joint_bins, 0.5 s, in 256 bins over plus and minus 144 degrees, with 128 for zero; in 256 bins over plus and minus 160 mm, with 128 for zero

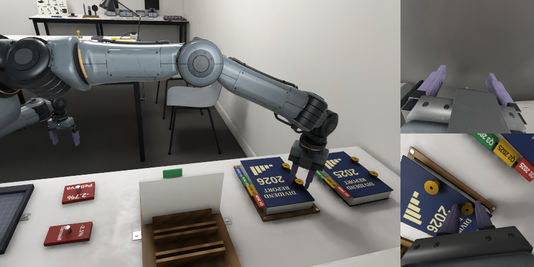R joints -44 103 -59 37 27 59 -32, 124 -907 807, 0 0 -100, -46 -89 0, 35. L joints 16 -7 -22 81 -6 -99 28, 490 44 635, 0 0 -100, 0 -100 0, 94. Torso joints 292. Base. Camera -473 -604 1310, 86 1 -52, 5 -100 5

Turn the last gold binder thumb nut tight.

123 127 131 125 132 129 77 95 128 128 128 128 128 128 128 255 128 128 128 128
